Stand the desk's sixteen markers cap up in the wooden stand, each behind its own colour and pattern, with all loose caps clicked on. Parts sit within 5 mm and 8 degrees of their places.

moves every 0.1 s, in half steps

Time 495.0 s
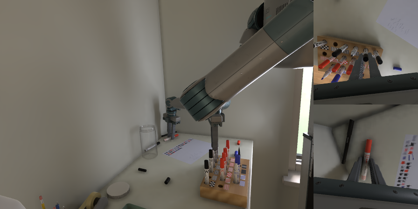C512 R516633572492599509563512423026e583558508 L561605461500600500512500599016e531528382

R501498497500500500483 L502498499500500500517
hold
hold
hold
R502496499 L501498497
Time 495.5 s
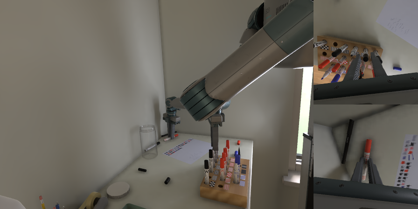C512 R516633572492599509563512423015e583558508 L561605461501600500512500599033e531528382

R504484498 L501486497
R503468497502500499504 L500470496
R503442481507492501500 L492442497503506501500
R501420461516480502500 L480418498504514500500
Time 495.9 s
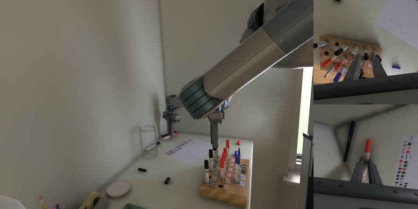C512 R516628572492599511564513425015e583558506 L561600461500600501513499599033e530527382

R497408425532460504500 L455406497506530498500
R492406395548440506500 L430406495509546496500e439414469
R486410365560424509500 L411410494513560495500
R481412347567416510500e642546399 L398414495515566494500
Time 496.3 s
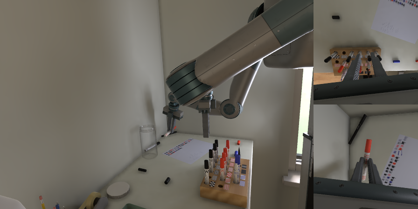C512 R515615557482594531583531453015e594565492 L550586460503600505537494593033e521516378

R478414336570410512500e651536416 L394416497517570493500
R477414329571408513500e653526440 L393418498517570493500
R476414326571406513500e648516461 L392418496517570493500
R474414322571406513500e638508483 L392418496517570493500
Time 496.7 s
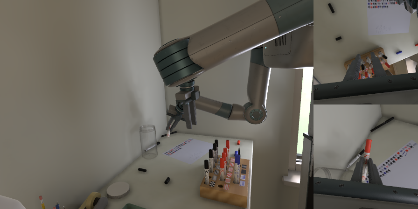C512 R511602532458576549590543510015e618570481 L533573460510599511567485572033e514502370

R475414319571406513500e626502505 L392416496517570493500
R476416315573406513500e609498526 L392416496517572493500
R477416312573404513500e591494546 L394416495517572493500
R477414308575402514500e567492565 L394418495517572495500
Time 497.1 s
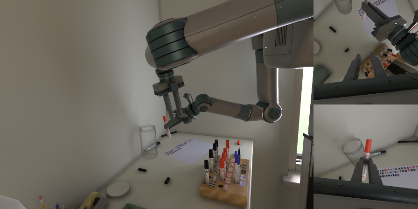C512 R506588504429554546568533566015e635570483 L516560459520597514588476541033e510491366

R478414305575402514500e543492582 L395420494517570495500
R481416302575402514500e515492596 L397422494516568496500
R485424311570408512500e488492599 L415444495513560495500
R490434328563416510500e465490597 L436472499512550497500
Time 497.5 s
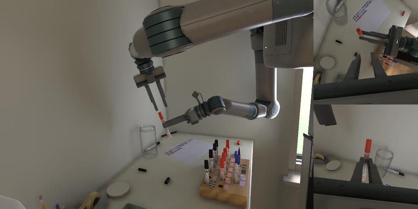C512 R503576475409535523525503597015e640569494 L501550459528595514596471506033e509484368

R495452372547438508500e462492579 L471516504508534499500
R497468416531458506500e467494555 L497548508
R501484456 L514562507
L518558506
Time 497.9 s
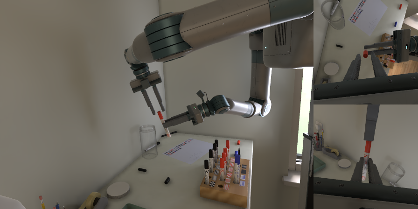C512 R502571462405529507503487599015e636568504 L499556460530595513595471494033e509487371

L514538503500500500500
hold
R501498497
hold
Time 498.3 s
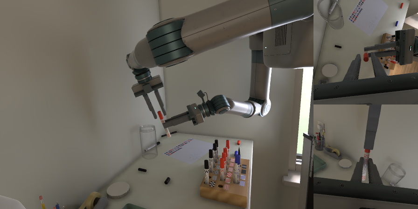C512 R502571462405529506502486599015e636568505 L500560460530594513595470494033e510490372

hold
L502498499500500500476
hold
hold
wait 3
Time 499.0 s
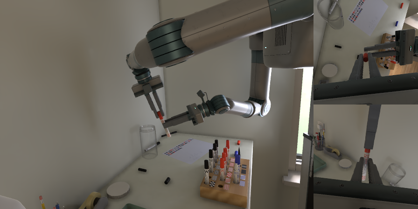C512 R502571461405529506502486599015e635568504 L500560460530594513595470494015e510490372

R504498498501498502531 L504498498501500502504
hold
hold
R502498499500500500500 L501498497500500500500
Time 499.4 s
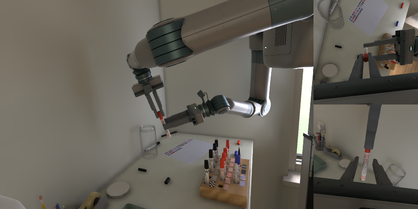C512 R502571461404529506501486599046e636568505 L500560460529595513596471494015e510490372

R506496499 L497496497
R522492500 L483490496
R537494510496508500500 L475482491500496500500
R551504539485520500500 L477478482497490503500
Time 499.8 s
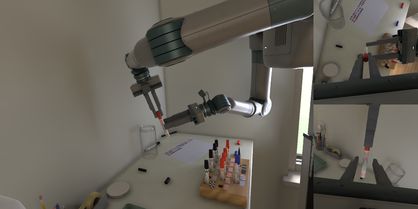C512 R504570462405529506502486599046e638568505 L498559460530595513595471495015e510489372

R550518577471538499500e570498460 L499482466495482504500
R538542621456556499500e566498440 L535492448492474508500
R524562653443570498500e546502424 L570502435491466508500
R515576674436580499500e522506414 L593508428489462509500
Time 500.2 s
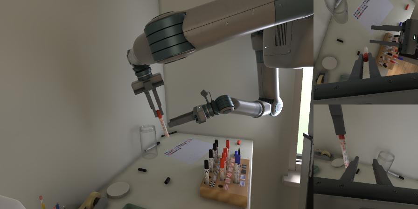C512 R510575477408533522526506596046e648567497 L501557454524596513596474507015e509488364

R514584681432584498500e496508415 L602510424487458510500
R515586683432586498500e471510421 L606512422487458510500
R517590682432588498500e447512431 L609512423487458510500
R518588679431586497500e425512447 L611512423488458507500
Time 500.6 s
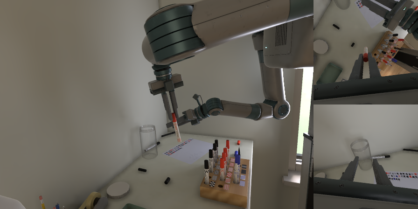C512 R512586501422544543559533573046e647568486 L514559444517598512594481527015e511488350

R519588677431586497500e406512464 L611512423488458507500
R519588672431586497500e392510481 L608512422486456508500
R518590670431584497500e377508498 L608512422487456510500
R518588666431584497500e365502516 L609512423487456510500
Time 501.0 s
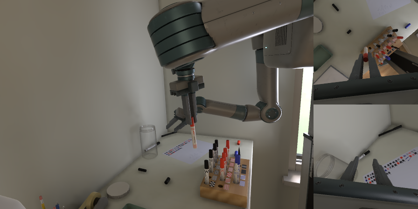C512 R515602532448566554584551517046e633570482 L532561430508599508585489552015e513490342

R518584664434582498500e356496535 L607514424487458510500
R517576658436580497500e354486556 L600520429489460509500
R516566654440576497500e358478575 L587536439488466507500
R513552649445570497500 L564566456492476506500
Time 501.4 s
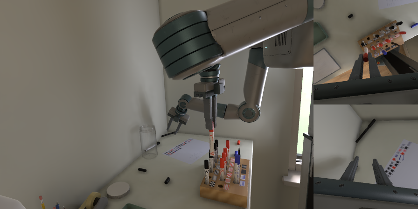C512 R517615558472585545581547463046e612569489 L548565419501600503572497569015e515496339

R512540645447564499500 L540594472494484502500
R510530641452558499500 L522616486
R509522629456552499500 L510618493
R507514603465542500500 L505602496
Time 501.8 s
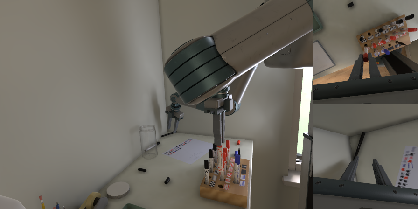C512 R518622580485595528563531429046e593562505 L553581416501600500567500574015e520508338

R505508574476532499500 L503574497
R505502542 L503542497501500502500
L503520497
hold
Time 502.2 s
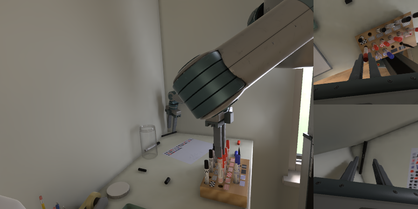C512 R519623590488597519553522418046e586557515 L553590416500600500567500574015e523513337

hold
hold
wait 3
R503498501
hold
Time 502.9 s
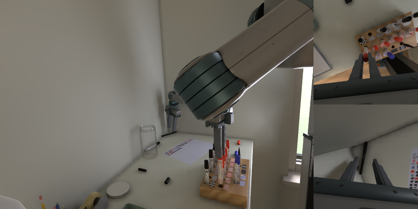C512 R519623590488597519552522418046e585557515 L553590416500600500567500574015e523513337

hold
hold
hold
R499504503501502502471 L502502499
R496510506503504503500 L502506499
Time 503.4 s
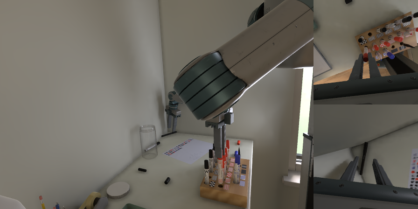C512 R519624590488597519552523418046e585557515 L553591416500600500567500574015e523513337

R494520511506504504500 L502512499
R491526515506504504500 L502518499
R492528512 L502522499
R494526511503502503500 L502528499
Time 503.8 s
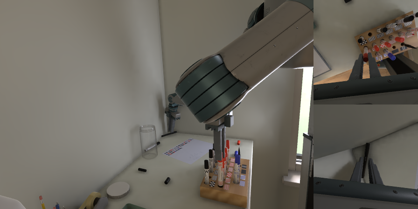C512 R517628593487597522550526417017e585556516 L553593416500600500567500574015e524515337

R496524506 L502542499
R498524505 L503554497
R499518503 L503556497
R499514503 L501548497e511516500
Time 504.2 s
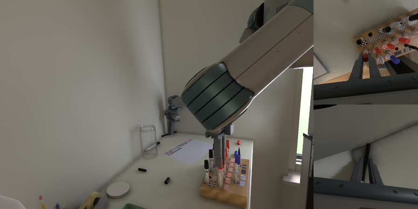C512 R517632594486596523549526417017e584555517 L553601416500600500567500574015e526518337

R500508500 L502530499
hold
L502506499
hold
hold
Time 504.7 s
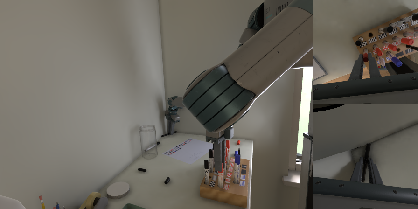C512 R517633594486596523549527417017e584555517 L553604416500600500567500574015e527519337

L501498497
hold
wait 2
R502498499500500500490 L502498499500500500518
hold
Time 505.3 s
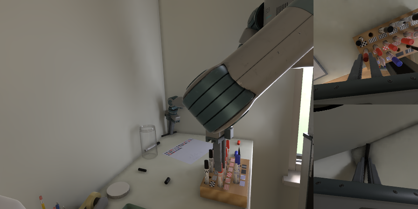C512 R517633594486596523549526417011e584555517 L553604416500600500567500574033e527519337

hold
hold
R502496499
R506484498 L501486497
R509468496 L501468497
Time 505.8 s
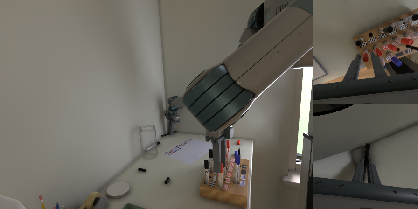C512 R517632594487596523550526417011e584555517 L553603416500600500567500574033e527519337

R513444486506494499500 L492442508502504499500
R515424468515486500500 L482420519502510499500
R505414439532470499500 L458410540504520500500
R494414409547454498500 L438412559506528499500
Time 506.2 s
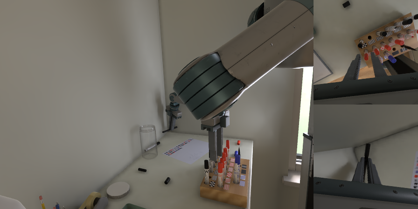C512 R518622589484594530557534425011e589559511 L549592419500600501571499570033e523514338

R479418383559442497500 L424418576506536499500e448420551
R472420367566436498500e611548392 L416422584508538499500e451418558
R464420359569432499500e618540404 L411424588508540499500
R463420353571430498500e620530419 L410424590508540499500
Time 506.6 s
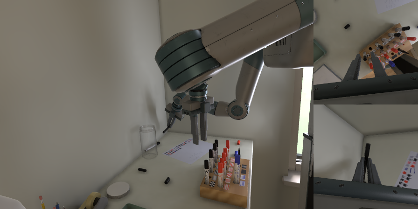C512 R514610570472580553577552462011e605567494 L536580432502600505584496554033e515502346

R460420350571428498500 L410424590508542499500
R461420347571428498500 L410424590508542499500
R460418345572428500500 L410424590510542498500
R460418343572426500500e599504482 L410424590510540498500
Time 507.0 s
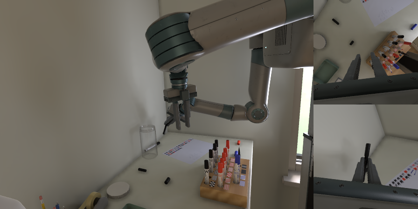C512 R508597548450558565582555514011e622570485 L522569446505600508594493534033e511491356

R457418338574426499500e591500500 L409424588510540498500
R457418333575424498500e580496520 L411424588508540499500
R458416324577422498500e569494534 L410424590509542501500
R459414317580420499500e554494551 L412426590509542501500
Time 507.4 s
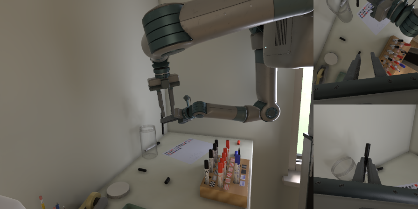C512 R501585523426533559567538563011e635570485 L507557460508599511599490512033e509483367

R460414308582418498500e536494569 L411426588509542501500
R461414306582416498500e515492587 L415430586509540501500
R465422315577420498500e493490596 L426450577509534501500
R470430332569428499500e475488600 L445480565506528499500
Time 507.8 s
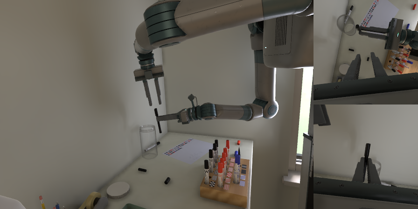C512 R495572494407515533533503594011e639569496 L494548473512598514599489491033e509477381

R479450374554446499500e468488583 L468520546504518500500
R488466416535464500500e471490560 L489554531
R494484455520480500500 L501566517
L508560509
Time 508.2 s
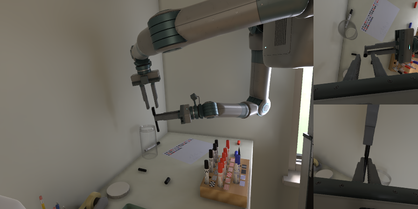C512 R493567481402511516515485598011e636567506 L492555479513598514598489485033e511480389

L506538504
L506520499
hold
hold
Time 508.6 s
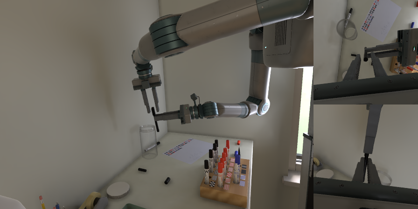C512 R493567480402510515514484598011e635567507 L492559479513598514598489485033e512483390

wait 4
R503496497
hold
hold
hold
L501496497500500500474
hold
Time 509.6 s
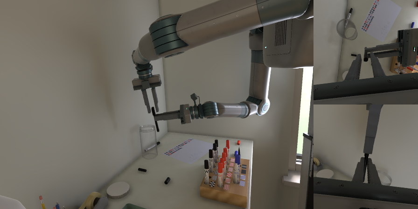C512 R493567480402510515514484598011e635567507 L492559479513598514598490485014e512483390

hold
hold
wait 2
R503500497500500500535
hold
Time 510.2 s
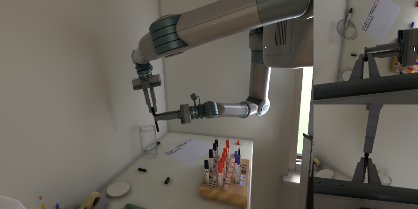C512 R493567480402510515514484598025e635567507 L492559479513598514598489485013e512483390

L503498497
hold
R508496499
R523496497
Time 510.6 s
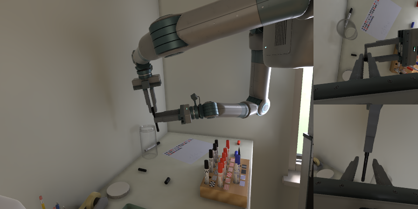C512 R493567480402511515514484598046e635567507 L492559479513598514598489485013e512483390

R538496501496504500500 L497494499
R550502516483510496500 L486484497
R548508536468520492500 L482476494
R536520563453532487500e523504468 L495472483499496503500
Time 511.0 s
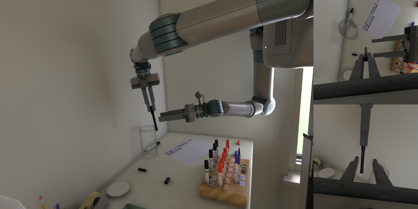C512 R500567483403515520519493598046e642567505 L490557479513598514598489485013e512483390

R520528583441540484500e502508464 L527476471497492503500
R509536594434544482500e483510464 L576490453495486504500
R505540598429546482500e469510468 L618502439493482503500
R504540596429548482500e459510470 L649510432492480501500
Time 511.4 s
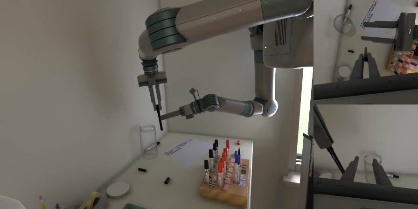C512 R501573498411533533541523588046e642568500 L501555473509599512599492493013e510481382

R506540595429550482500 L663514429492480501500
R505538594429550482500 L669516428490480502500
R502536591430552484500 L669518428490478502500e499514461
R498536588432556488500 L669518426490478502500
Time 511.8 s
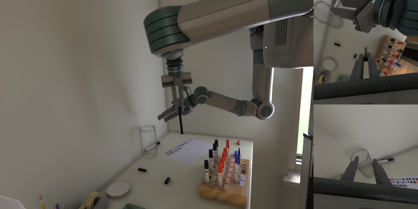C512 R501579513425554538565547560046e634569496 L526558462505599509600494504013e509483373

R497536584433558490500 L669518426490478502500
R496534582433560490500e399502462 L670518425490478502500
R495534580433560490500e393496474 L670518425490478502500
R495536580433558490500 L669518428490478502500
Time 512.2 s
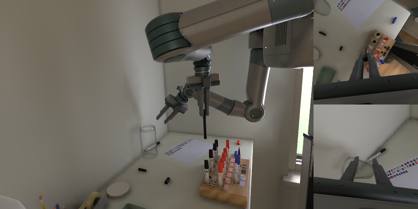C512 R500585526441572537580558517046e620570490 L551561451502600505599497516013e510487373

R495544576435556491500 L666522430490480502500
R495562574439554489500 L656528434490480502500
R495584570441550490500 L636542442493484503500
R494606568446546490500 L599568458494488502500
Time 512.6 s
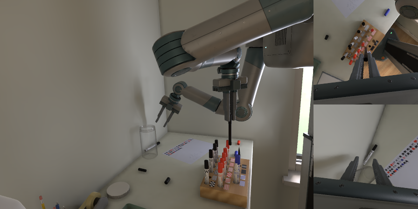C512 R499596538454585525582552475046e605568489 L574566441500600501596500526013e513496381

R492622564449542491500 L563594473
R492628562451540492500e437480540 L531616487
R491620556456536493500 L514618492500498500500
R494598546463530494500 L505602496
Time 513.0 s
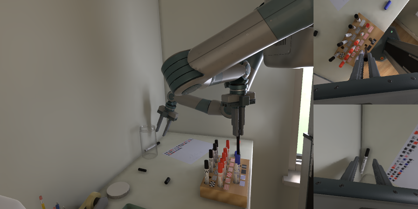C512 R497615548462592510575537446046e595565493 L580583439500600499596500528013e519509382

R496570532472522497500 L503576497e514536483
R501538517 L503544497
hold
hold
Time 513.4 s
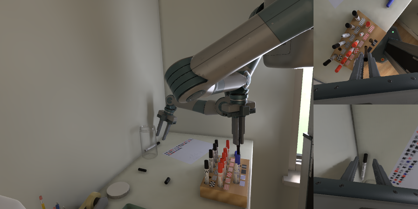C512 R497623551464593504571531437046e590563497 L580591439500600499596500529013e521514380

R502498499
R502498499500500500500
hold
hold
hold
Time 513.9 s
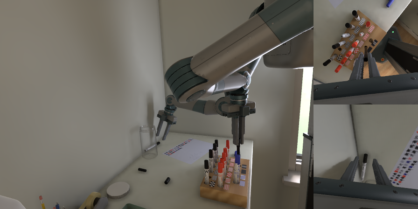C512 R497623551464593504571531437046e590563498 L580591439500600499596500529013e521514380

hold
L502500499
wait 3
R497504499500500500474 L501502497
R495512498 L501506497
R491522499 L501512497
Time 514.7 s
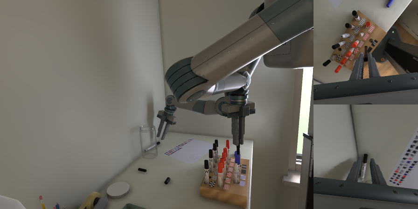C512 R497623551464593504571531437019e590563498 L580591439500600499596500529013e521514380

R488526498 L501518497
R489528500 L503522497
R491526499 L503528497
R491524499 L503540497
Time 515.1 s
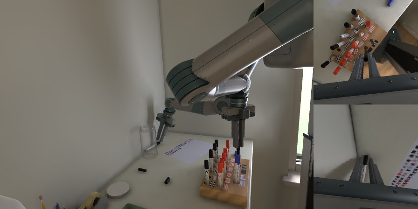C512 R495628551464593504572531437020e588562499 L580595439500600499596500529013e522516379

R493522499 L502552499
R493518499 L502554499
R496514500 L502548499
L501532497
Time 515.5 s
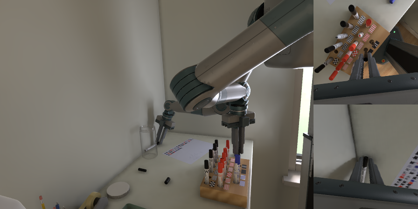C512 R493632551464593504572530437020e587561499 L580603439500600499596500529013e524520378

L501518497500500500500
hold
hold
hold
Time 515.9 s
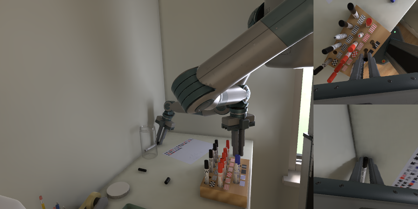C512 R493632552464593504572531437020e587561499 L580604439500600499596500529013e525521377

R499498498500500500490
hold
hold
hold
R504498498
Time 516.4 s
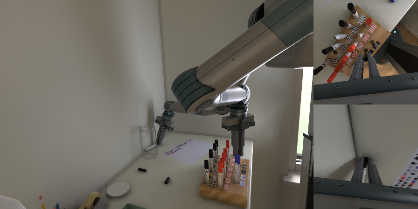C512 R493632552464593504572531437014e587561499 L580604439500600499596500529013e525521378

R508496499
R520494500
R540494502
R559492505
